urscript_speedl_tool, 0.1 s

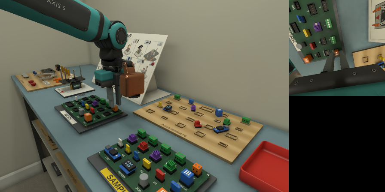R -103 260 578, 0 100 0, 75 0 66, 18. Camera 313, 0 38 93, 100 0 0

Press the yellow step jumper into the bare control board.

speedl(in_tool([-0.069, 0.152, -0.067, 0.00, 0.00, 0.00]), a=5)
rq_move(214)
